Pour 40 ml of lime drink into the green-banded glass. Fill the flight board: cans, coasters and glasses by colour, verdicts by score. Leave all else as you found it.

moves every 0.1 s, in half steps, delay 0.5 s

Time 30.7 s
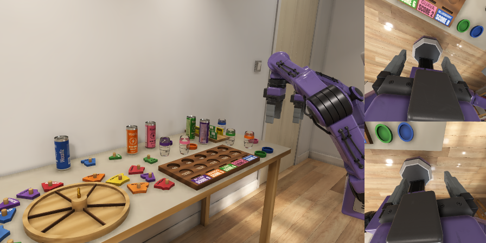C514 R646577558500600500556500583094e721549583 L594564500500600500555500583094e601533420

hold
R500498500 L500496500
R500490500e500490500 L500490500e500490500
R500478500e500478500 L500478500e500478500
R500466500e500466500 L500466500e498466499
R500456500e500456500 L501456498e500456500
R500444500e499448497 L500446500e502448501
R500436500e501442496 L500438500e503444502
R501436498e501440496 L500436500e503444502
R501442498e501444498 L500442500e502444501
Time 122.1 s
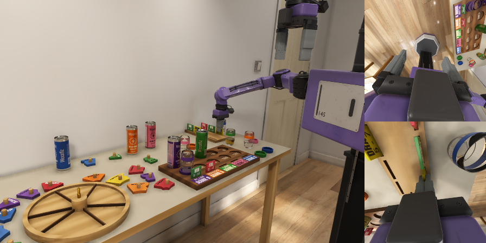C514 R560612619500600500575500566005e638530606 L575504428500600500475500597094e639474380

R493414425502470501500
R490446401501460503500
R490476387499456502500
R489496381499452502500
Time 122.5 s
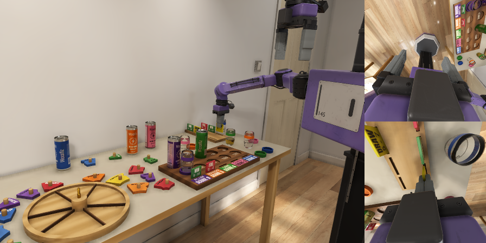C514 R560603618500600500575500566005e641529606 L575504428500600500475500597094e639474380

R489504381499452502500
R487508380498452503500
R489510381499452504500
R489510381499452504500
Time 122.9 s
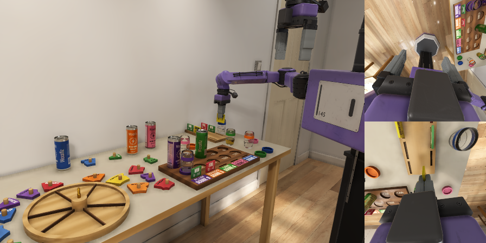C514 R559588608499600500564501576005e643527606 L575504428500600500475500597094e639474380

R489508381501452503500
R489508381499454502500
R488508383499454502500
R488510383498454503500
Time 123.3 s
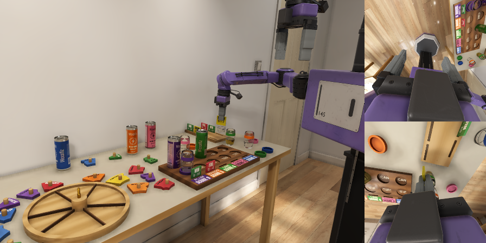C514 R557588588497600500541501591005e640528606 L575504428500600500475500597094e639474380

R489508381499452504500
R489508381499452504500
R489508381499452504500
R489508381499452504500
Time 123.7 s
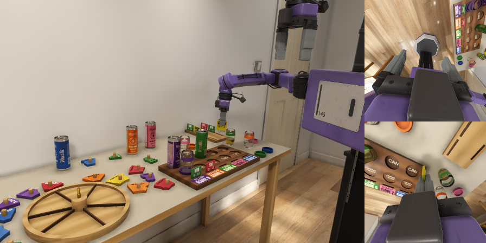C514 R555589568496600499514502599005e632529606 L575504428500600500475500597094e639474380

R489508381499452504500
R490508382498454503500
R490508382498454503500
R489510381499454504500e410518444
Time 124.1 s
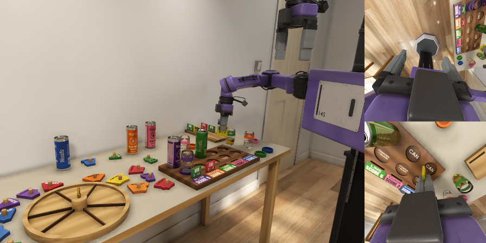C514 R553591548494600497486502599005e620531604 L575504428500600500475500597094e639474380

R489520388499456504500e414522437
R492540401501460503500e426532438
R494558426499470502500
R498570457499482502500
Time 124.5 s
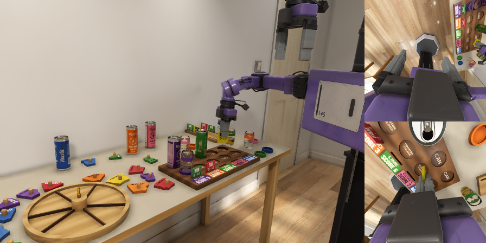C514 R551592528493600496459501591005e604533598 L575504428500600500475500597094e639474380

R498560482
R499538494
hold
R500504500500500500500
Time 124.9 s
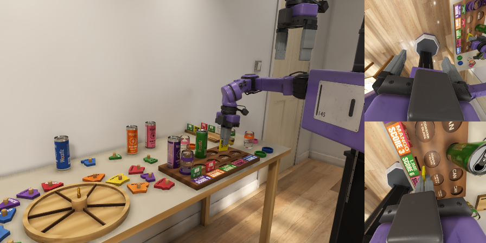C514 R549596509493600494437500578005e589537588 L575504428500600500475500597094e639474380

hold
hold
hold
R500502500
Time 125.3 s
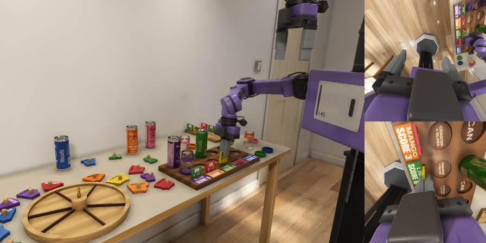C514 R548606503493600493431500572005e585541584 L575504428500600500476500597094e639474380

R500506500
R500510500
R500514500
R503512502
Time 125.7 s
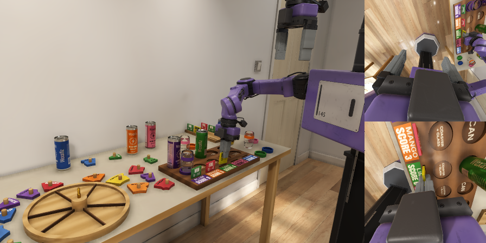C514 R548606503493599493431500572005e585541584 L575504428500600500475500597094e639474380

R505508503501498498500
R502508501507498493500
R498512499513500487500
R497516498513500487500
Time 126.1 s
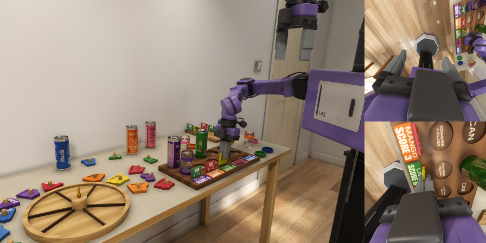C514 R548607503493600493431500572005e585541584 L575504428500600500475500597094e639474380

R497516498508500491500
hold
R500502500501500498500
hold
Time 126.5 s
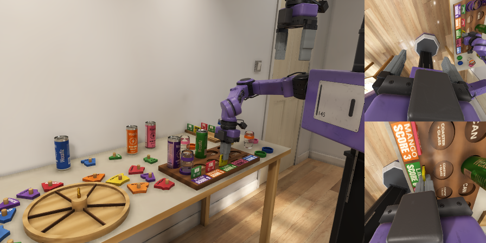C514 R549609504494600494431501572005e585542583 L575504428500600500475500597094e639474380

hold
hold
R500500500
hold
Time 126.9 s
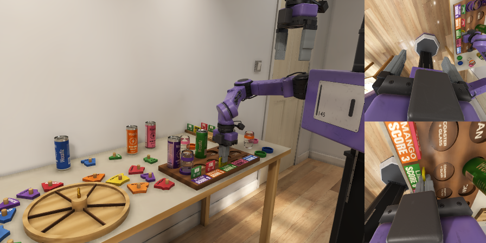C514 R548611503500600500431500572005e581542579 L575505428500600500475500597094e639474380

R500500500500500500510
hold
hold
hold
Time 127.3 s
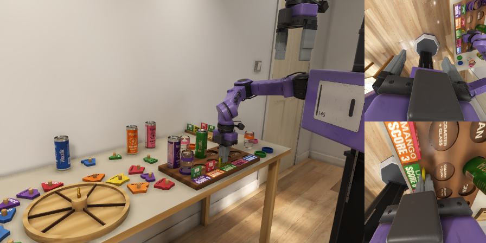C514 R548611503501600500431500572005e581542579 L575504428500600500476500597094e639474380

R500486500
R500464500
R499436509500502500500e507480512
R499414523500508500500e516472523
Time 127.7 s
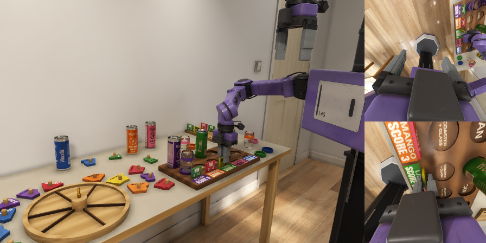C514 R548611503501600500431500572015e581542579 L575504428500600500476500597094e639474380

R496420555500518500500
R495446593500532500500
R492476625500542500500
R492494640501546498500
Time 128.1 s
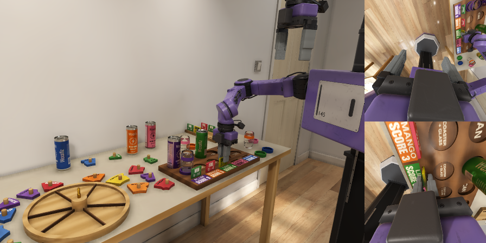C514 R548609503501600500431500572015e581542579 L575504428500600500475500597094e639474380

R492500644501548498500
R492502644501548498500
R490500643500548500500
R490500643502548501500
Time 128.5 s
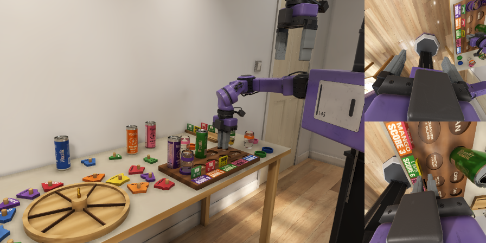C514 R547597511500600500437500578015e586537585 L575504428500600500475500597094e639474379

R492502644502548501500
R492502644503548499500
R492502644501548498500
R490500643500548500500
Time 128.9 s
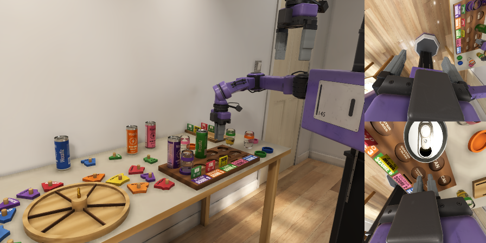C514 R546596535501600500461501592015e602534597 L575504428500600500476500597094e639474379

R491500646500548500500e542490509 Le502500501
R491500646502548501500
R492500644503548499500
R490500643502548501500
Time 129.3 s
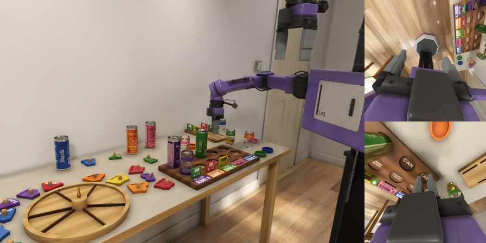C514 R544596559500600500488500599015e615532603 L575504428500600500475500597094e639474379

R490502643502548501500
R490502643502548501500
R490502643502546501500
R490500643502546501500
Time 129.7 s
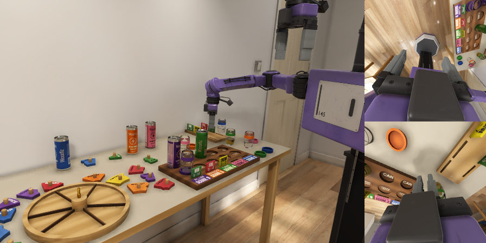C514 R543596584501600499517501599015e623531605 L575504428500600500475500597094e639474380

R490500643502548501500
R490502640503548499500
R493510618503540499500
R494526580503526499500
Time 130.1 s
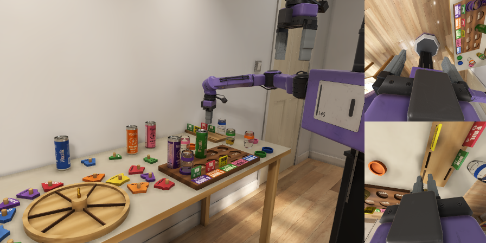C514 R541597608500600499543500590015e624531605 L575504428500600500475500597094e639474380

R495530543502514501500
R496522517
hold
hold
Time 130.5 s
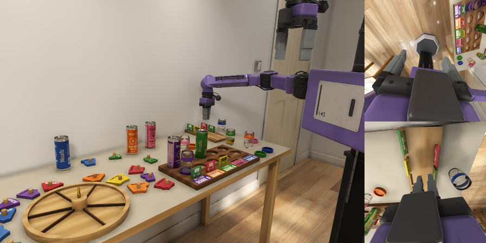C514 R540597632500600499567501575015e618532604 L575504428500600500476500597094e639474380

hold
hold
hold
R500526500500500500509
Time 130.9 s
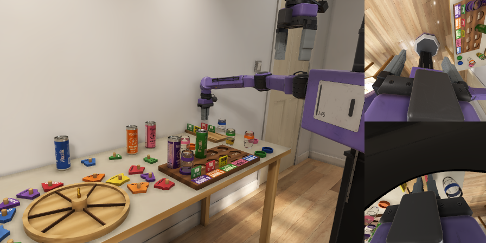C514 R539601643500600500575500566015e611534601 L575504428500600500476500597094e639474380

R500550500
R500564500
R498556499
R498536499
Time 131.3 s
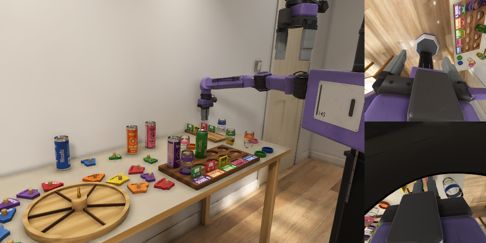C514 R539601643500600500575500566015e611534601 L575504428500600500475500597094e639474380

hold
hold
hold
hold
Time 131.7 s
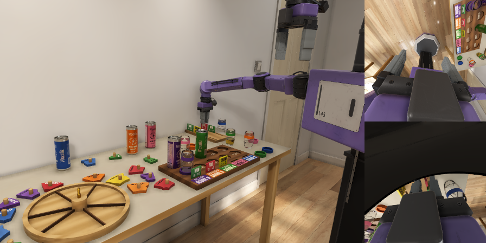C514 R539607643500600500575500566024e609535601 L575504428500600500475500597094e639474380

R500500500500500500494
hold
hold
R501498498500500500494
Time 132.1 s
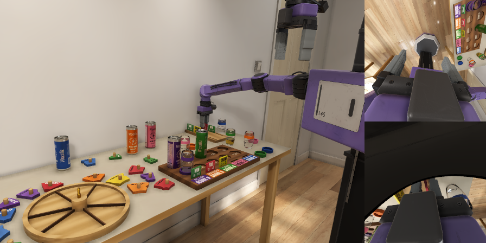C514 R539612643500600500575500566024e608536600 L575504428500600500475500597094e639474380

hold
R500500500500500500496
R500500500
R500500500500500500497
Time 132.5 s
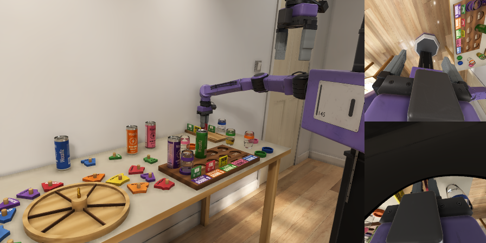C514 R539612643500600500575500566018e608536600 L575504428500600500475500597094e639474380

hold
hold
R500496500500500500504
R500476500
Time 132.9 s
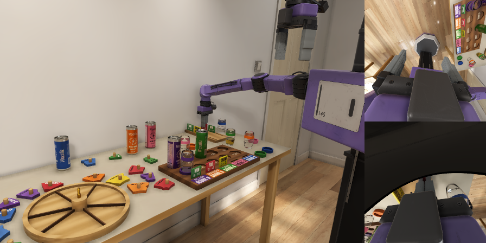C514 R539612643500600500575500566006e608536600 L575504428500600500475500597094e639474380

R501452498
R502420494500498500500
R504402483500494500500
R508406452499482502500
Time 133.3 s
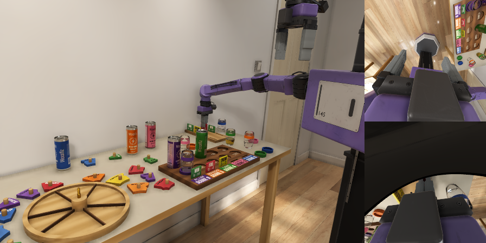C514 R539612643500600500575500566005e608536600 L575504428500600500476500597094e639474380

R518428420501470503500
R522458392501460503500e576486520
R526480380499456502500e570486514 Le499498497
R526496373499454502500
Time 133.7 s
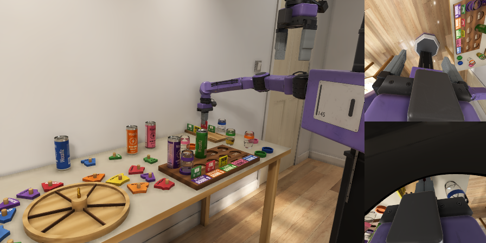C514 R539606643500600500575500566005e610534601 L575504428500600500475500597094e639474380

R525504370499452502500
R525506370499452502500
R525504370499452502500
R525504370499452502500
